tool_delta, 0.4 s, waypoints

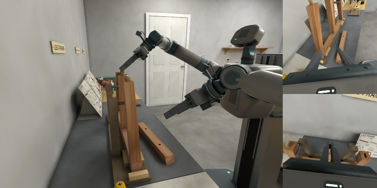R -110 85 872, -75 64 -19, -25 0 97, 9. L 126 235 573, -56 64 52, 71 6 70, 68. Base. Camera 514, 0 26 97, 100 1 0

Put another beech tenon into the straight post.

R490500508500500500491 B500500500
